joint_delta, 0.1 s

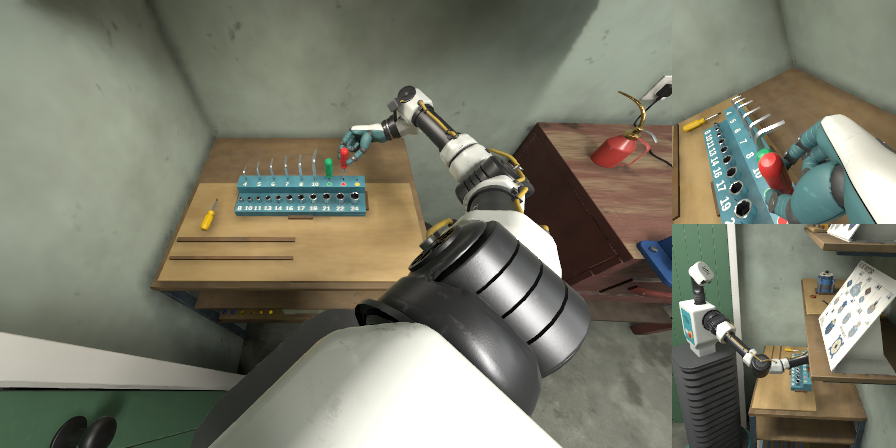R joints 14 63 70 115 -70 -8, 454 -471 160, 0 77 -63, 100 0 -1, 9, tips 15 30 124, 16 65 125, 7 44 66, -10 42 59, -21 40 54. Torso joints 447. Base. Head -43 55. Camera 44 -55 658, 42 -38 -82, -68 -74 0

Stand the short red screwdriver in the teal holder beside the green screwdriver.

R502492493495497494491t500504499i501496499m500500500r500500500l500500500 B500500500 E500499
